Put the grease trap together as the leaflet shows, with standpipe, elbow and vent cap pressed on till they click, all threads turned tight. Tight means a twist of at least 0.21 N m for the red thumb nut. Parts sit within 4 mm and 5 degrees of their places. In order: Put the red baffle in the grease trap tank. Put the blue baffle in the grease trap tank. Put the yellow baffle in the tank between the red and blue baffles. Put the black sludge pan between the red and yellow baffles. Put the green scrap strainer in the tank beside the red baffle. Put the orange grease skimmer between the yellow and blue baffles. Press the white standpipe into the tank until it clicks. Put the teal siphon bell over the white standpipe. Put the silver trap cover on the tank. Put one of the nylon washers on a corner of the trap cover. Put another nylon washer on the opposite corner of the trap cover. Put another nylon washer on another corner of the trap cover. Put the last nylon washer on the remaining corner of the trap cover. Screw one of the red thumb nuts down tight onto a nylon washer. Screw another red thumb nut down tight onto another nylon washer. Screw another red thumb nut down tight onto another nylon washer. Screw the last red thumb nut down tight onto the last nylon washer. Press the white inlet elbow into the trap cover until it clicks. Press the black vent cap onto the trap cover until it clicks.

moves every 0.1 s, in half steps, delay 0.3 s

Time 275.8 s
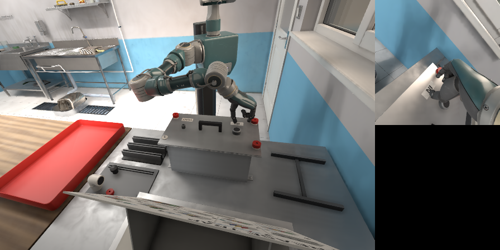C535 R545603396500600500600500501024t515518624i515571625m507544574r490540566l479539559e447571422

R529500469i498510501
R520500487i498504500
R512498503i499499500
hold
hold
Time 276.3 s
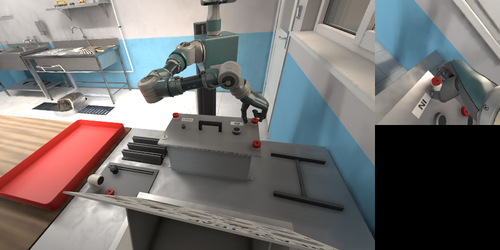C535 R555604393500600500600500502027t515519624i516577625m506544574r490540566l479539559e456572418

hold
Rt500503500i500498500
Rt500505500i500496500
Ri500496500
Rt500504500i500496500
Rt500504500i500496500
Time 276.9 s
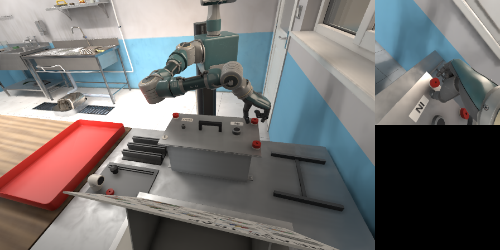C535 R556603393500600500600500502026t515519624i515576625m506544574r490540566l479539559e457572417

Rt500504500i500496500
Rt500504500i500496500
Rt500504500i500496500
Rt500499500i500496500
Rt500499500i500496500
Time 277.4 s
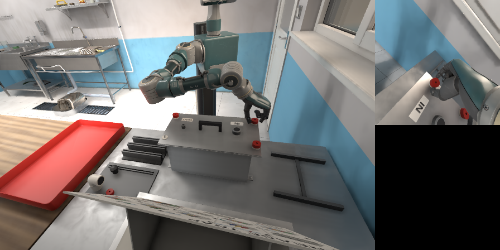C535 R556603393500600500600500502017t515525624i515570625m506544574r490540566l479539559e457572417

Rt500505499i500496499
Rt502515497i502488497m500500497r500500498l500501498
R501500502500502500500t502518495i503486495r500500497l501500497
R501498502500514500500m500500497l501501497
R501498502500528500500t502517495i502484495m500500497r500500497l501501497
R503498505500534500500t502519494i502482494m500500497r500500497
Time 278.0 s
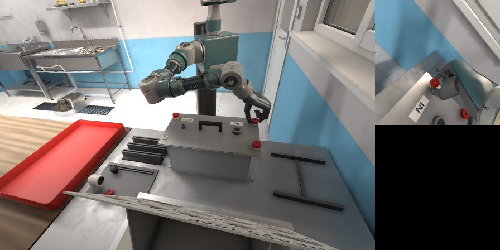C535 R556603393500600500600500502013t515527624i515565625m507544574r490540565l479539559e457572417

R503498505501536498500t503522493i502479493m500500497l500500498
R501498502501536498500t505516496i501486496m500500497r500500497l500500498
R501498502500536500500t507520494i502484495m500500497l500500498
R502498501500536500500t509523492i503481493m500500497r500501497l500501498
R501498502500538500500t510526491i504478492m500500497l500501498
